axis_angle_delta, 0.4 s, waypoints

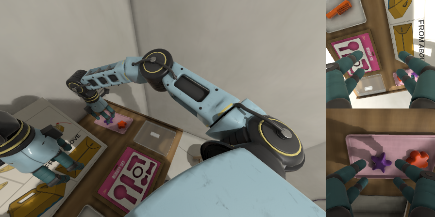R 566 -21 50, 0 -1 -100, -85 -52 0, 47, tips 19 -32 131, 19 32 131, -19 32 131, -19 -32 131. L 341 107 200, 0 0 -100, 98 21 0, 60, tips 19 38 131, 19 -38 131, -19 -38 131, -19 38 131. Base. Head -38 50. Camera 114 -47 525, 50 -40 -77, -62 -79 0

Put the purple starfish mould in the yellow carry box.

right position: 0.2 -0.1 -0.8; rotation: -0.69 -0.71 -0.14 0.2; thumb: 0.0 0.0 0.0; index: 0.0 0.0 0.0; middle: 0.0 0.0 0.0; ring: 0.0 0.0 0.0
left position: 0.0 -0.1 0.0; rotation: -0.25 0.42 -0.87 0.2; gripper: 6.0; thumb: 0.0 0.1 0.0; index: 0.0 0.0 0.0; middle: 0.0 0.0 0.0; ring: 0.0 0.0 0.0
base: 0.0 -0.1 0.0
